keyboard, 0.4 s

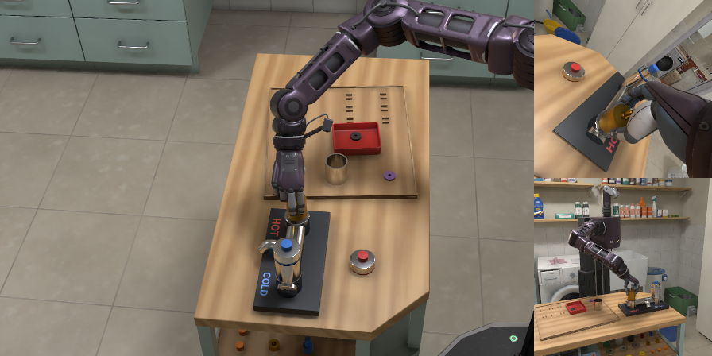R -8 1213 1112, 1 100 1, -5 1 -100, 33, tips 10 16 104, 21 61 105, 6 62 105, -8 34 51, -17 34 46. Base. Camera 1319, -4 72 70, 100 6 0

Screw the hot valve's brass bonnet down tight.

> a1 f1 s1 e24 x14 ring 0 0 -2 little 0 1 -1
